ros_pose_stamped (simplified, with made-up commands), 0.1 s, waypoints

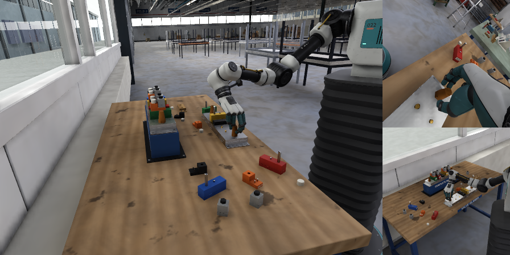R 542 -320 946, 0 0 -100, 24 97 0, 33, tips 15 22 124, 24 71 126, 6 71 126, -10 40 66, -21 39 60. Base. Camera 1292 241 1327, -62 -69 -37, -73 68 -4
pose: {position: {x: 0.5419, y: -0.3197, z: 0.9455}, orientation: {x: -0.122, y: -0.993, z: -0.001, w: 0.002}}
gripper: {position: 0.0335}
thumb: {thumb_x: 0.0151, thumb_y: 0.0224, thumb_z: 0.1244}
index: {index_x: 0.0241, index_y: 0.0710, index_z: 0.1255}
middle: {middle_x: 0.0059, middle_y: 0.0708, middle_z: 0.1255}
ring: {ring_x: -0.0097, ring_y: 0.0400, ring_z: 0.0658}
little: {little_x: -0.0214, little_y: 0.0391, little_z: 0.0595}
base: {forward: 0.0000, left: 0.0000, turn_left: 0.000}

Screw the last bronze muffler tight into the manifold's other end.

pose: {position: {x: 0.5421, y: -0.3196, z: 0.9450}, orientation: {x: -0.127, y: -0.992, z: -0.002, w: 0.004}}
gripper: {position: 0.0217}
thumb: {thumb_x: 0.0151, thumb_y: 0.0274, thumb_z: 0.1244}
index: {index_x: 0.0241, index_y: 0.0637, index_z: 0.1256}
middle: {middle_x: 0.0058, middle_y: 0.0658, middle_z: 0.1255}
ring: {ring_x: -0.0098, ring_y: 0.0399, ring_z: 0.0657}
little: {little_x: -0.0216, little_y: 0.0391, little_z: 0.0600}
base: {forward: 0.0001, left: 0.0006, turn_left: 0.000}
